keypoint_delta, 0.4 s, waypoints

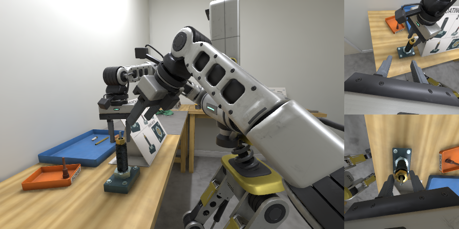R -179 195 530, 0 100 0, -99 0 -11, 42. L -81 92 407, -57 73 37, 55 0 83, 50. Base. Camera 364, 0 20 98, 100 0 0

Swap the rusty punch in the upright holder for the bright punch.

R500500500475500544525500457 L499500499503500501501501502 B499500500
